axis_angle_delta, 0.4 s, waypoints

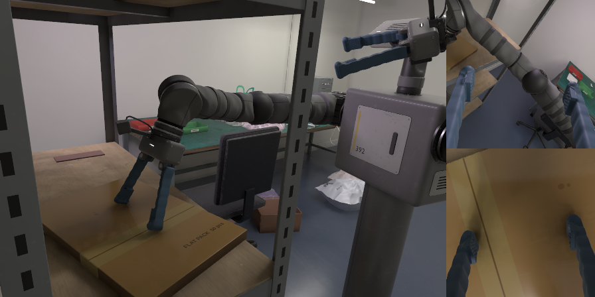R 780 28 39, 39 16 -91, 36 -93 0, 124. L 346 82 367, 58 -76 -29, -66 -65 38, 124. Camera 851 626 370, -37 -88 -31, -92 38 5

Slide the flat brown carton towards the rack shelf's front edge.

right position: 0.4 -2.3 -1.1; rotation: -0.19 -0.95 0.26 0.4
left position: 0.0 0.0 0.0
